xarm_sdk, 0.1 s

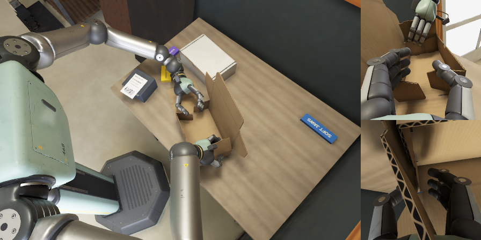R 569 -138 86, 59 6 -81, 0 100 8, 25, tips 0 -22 143, 23 22 145, 0 21 146, -23 22 146. L 543 68 95, 1 -100 -6, -95 1 -30, 43, tips 0 32 145, 23 -28 147, 0 -29 147, -23 -28 146. Base. Camera 440 -352 967, 4 41 -91, 94 -33 -11
right.set_servo_cartesian([569.3, -138.2, 85.7, 174.6, 36.0, 176.9])
right.set_gripper_position(168)
right.move_thumb(0.0, -21.9, 143.4)
right.move_index(23.0, 21.9, 145.5)
right.move_middle(0.0, 20.8, 145.5)
right.move_ring(-23.0, 22.1, 145.6)
left.set_servo_cartesian([542.8, 68.1, 94.8, -102.3, -72.3, -167.4])
left.set_gripper_position(292)
left.move_thumb(0.0, 32.2, 144.8)
left.move_index(23.0, -28.3, 146.6)
left.move_middle(0.0, -28.9, 146.6)
left.move_ring(-23.0, -28.5, 146.4)
base.move(0.0, 0.0, 0.0)

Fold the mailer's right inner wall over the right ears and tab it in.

right.set_servo_cartesian([568.6, -138.1, 87.3, 178.0, 49.6, 179.0])
right.set_gripper_position(277)
right.move_thumb(0.0, -33.0, 146.3)
right.move_index(23.0, 25.8, 146.5)
right.move_middle(0.0, 25.9, 146.4)
right.move_ring(-23.0, 25.8, 146.6)
left.set_servo_cartesian([540.8, 70.0, 86.6, -103.7, -72.8, -166.1])
left.set_gripper_position(218)
left.move_thumb(0.0, 23.1, 142.8)
left.move_index(23.0, -23.7, 145.6)
left.move_middle(0.0, -24.3, 145.6)
left.move_ring(-23.0, -23.5, 145.4)
base.move(-0.2, -0.3, 0.0)
